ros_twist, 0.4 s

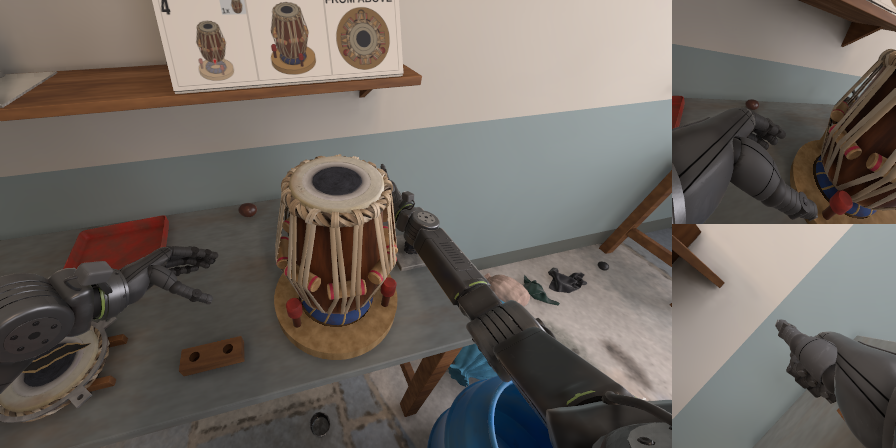R 738 -254 837, 62 78 0, 78 -62 1, 0, tips 55 80 67, 19 42 59, 4 42 61, -10 40 58, -25 43 62. L 452 112 918, -4 -81 -58, -100 0 6, 76, tips 13 5 104, 17 -83 106, 3 -83 105, -11 -84 102, -23 -84 88. Base. Head -14 43. Camera 134 -20 1290, 71 -18 -68, -24 -97 0

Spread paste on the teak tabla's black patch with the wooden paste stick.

right_twist: {linear: {x: 0.000, y: 0.000, z: 0.000}, angular: {x: 0.00, y: 0.00, z: 0.00}}
right_gripper: {position: 0.000}
right_thumb: {thumb_x: 0.000, thumb_y: 0.000, thumb_z: 0.000}
right_index: {index_x: 0.000, index_y: 0.000, index_z: -0.003}
right_middle: {middle_x: 0.000, middle_y: 0.000, middle_z: -0.005}
right_ring: {ring_x: 0.000, ring_y: 0.000, ring_z: -0.005}
right_little: {little_x: 0.000, little_y: -0.002, little_z: -0.002}
left_twist: {linear: {x: 0.000, y: 0.000, z: 0.000}, angular: {x: 0.00, y: 0.00, z: 0.00}}
left_gripper: {position: 0.076}
left_thumb: {thumb_x: 0.000, thumb_y: 0.000, thumb_z: 0.000}
left_index: {index_x: 0.000, index_y: 0.000, index_z: 0.000}
left_middle: {middle_x: 0.000, middle_y: 0.000, middle_z: 0.000}
left_ring: {ring_x: 0.000, ring_y: 0.000, ring_z: 0.000}
left_little: {little_x: 0.000, little_y: 0.000, little_z: 0.000}
cmd_vel: {linear: {x: 0.000, y: 0.000}, angular: {z: 0.000}}
head: {pan: 0.00, tilt: 0.00}
